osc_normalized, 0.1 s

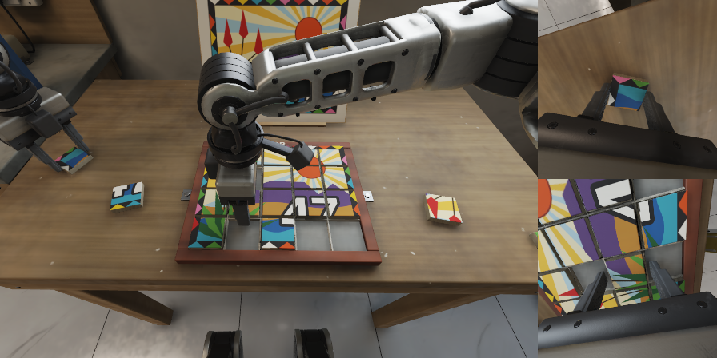R 340 36 31, 0 0 -100, -100 3 0, 66. L 461 405 20, 0 0 -100, 87 -49 -1, 51. Base. Head -1 53. Camera 114 -1 386, 61 -1 -80, -2 -100 0

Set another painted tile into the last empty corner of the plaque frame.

[0.000, -0.006, 0.031, 0.000, 0.000, 0.000, -0.21, -0.001, -0.006, 0.037, -0.013, -0.010, 0.027, 0.16, 0.000, 0.000, 0.000, 0.000, 0.000]
